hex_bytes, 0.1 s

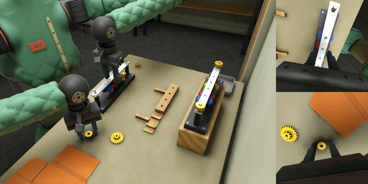R -203 593 458, 0 100 0, -91 0 -42, 40. L -133 521 693, 0 100 0, -88 0 47, 34. Camera 606, -3 66 75, 100 5 0

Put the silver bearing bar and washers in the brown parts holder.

8007FF800800800800A2F7FF800800800800800B0F
